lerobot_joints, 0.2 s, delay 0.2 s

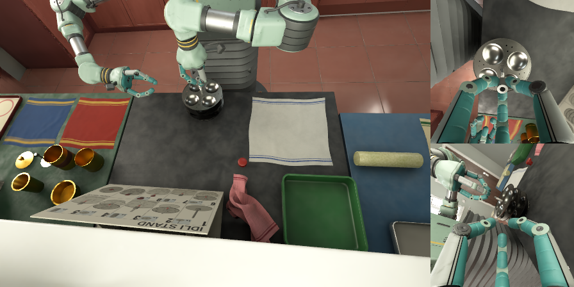R joints 52 82 -79 110 -27 63 -128, 364 -243 128, 9 98 -17, -2 -17 -98, 26, tips 0 -21 147, 18 10 146, -18 11 146. L joints 97 6 -83 107 -121 117 103, 383 -52 168, 1 0 -100, 76 65 0, 12, tips 0 15 146, 13 -7 146, -11 -6 147. Torso joints 256. Base. Camera 905 123 751, -43 -14 -89, -9 99 -12
{"right_j1.pos": 52.5, "right_j2.pos": 82.2, "right_j3.pos": -79.3, "right_j4.pos": 110.0, "right_j5.pos": -26.9, "right_j6.pos": 62.5, "right_j7.pos": -128.0, "right_grip.pos": 18, "right_thumb_x.pos": 0.0, "right_thumb_y.pos": -21.5, "right_thumb_z.pos": 146.7, "right_index_x.pos": 18.0, "right_index_y.pos": 10.4, "right_index_z.pos": 146.2, "right_middle_x.pos": -18.1, "right_middle_y.pos": 10.6, "right_middle_z.pos": 146.3, "left_j1.pos": 96.7, "left_j2.pos": 6.3, "left_j3.pos": -83.3, "left_j4.pos": 106.9, "left_j5.pos": -121.1, "left_j6.pos": 116.9, "left_j7.pos": 102.5, "left_grip.pos": 8, "left_thumb_x.pos": 0.0, "left_thumb_y.pos": 14.7, "left_thumb_z.pos": 146.3, "left_index_x.pos": 12.6, "left_index_y.pos": -7.1, "left_index_z.pos": 146.3, "left_middle_x.pos": -11.4, "left_middle_y.pos": -6.0, "left_middle_z.pos": 146.6, "t1.pos": 255.6, "forward.pos": 0.0, "left.pos": 0.0, "turn_left.pos": 0.0}

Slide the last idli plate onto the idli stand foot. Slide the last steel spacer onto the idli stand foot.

{"right_j1.pos": 52.5, "right_j2.pos": 82.2, "right_j3.pos": -79.3, "right_j4.pos": 110.0, "right_j5.pos": -26.9, "right_j6.pos": 62.5, "right_j7.pos": -128.1, "right_grip.pos": 18, "right_thumb_x.pos": 0.0, "right_thumb_y.pos": -21.4, "right_thumb_z.pos": 146.0, "right_index_x.pos": 18.3, "right_index_y.pos": 10.6, "right_index_z.pos": 146.3, "right_middle_x.pos": -17.9, "right_middle_y.pos": 11.0, "right_middle_z.pos": 146.5, "left_j1.pos": 94.2, "left_j2.pos": 6.4, "left_j3.pos": -84.7, "left_j4.pos": 107.3, "left_j5.pos": -122.6, "left_j6.pos": 115.3, "left_j7.pos": 103.4, "left_grip.pos": 0, "left_thumb_x.pos": 0.0, "left_thumb_y.pos": 3.8, "left_thumb_z.pos": 140.7, "left_index_x.pos": 3.3, "left_index_y.pos": 0.6, "left_index_z.pos": 141.1, "left_middle_x.pos": -2.4, "left_middle_y.pos": 2.0, "left_middle_z.pos": 141.2, "t1.pos": 255.6, "forward.pos": 0.0, "left.pos": 0.0, "turn_left.pos": 0.0}
